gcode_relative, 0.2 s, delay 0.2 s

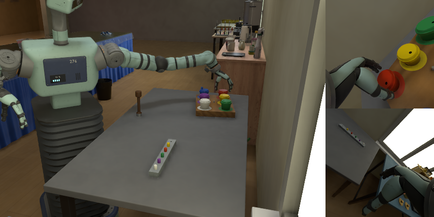R 511 -236 215, 0 0 -100, 82 57 0, 81, tips 13 -10 103, 18 89 104, 3 90 105. L 192 866 87, 0 0 -100, -67 -75 0, 64, tips 13 -2 105, 20 -79 106, 6 -77 105. Base. Camera 1475 -204 575, -83 43 -35, 46 89 0

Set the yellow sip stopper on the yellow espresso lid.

T2 G91 G1 X13.4 Y-20.1 Z3.9 A0.0 B0.0 C0.0 S32.5
T2 M100 (thumb) 0.0 -6.6 -0.5
T2 M100 (index) 0.0 8.2 -0.5
T2 M100 (middle) -0.1 0.2 0.1
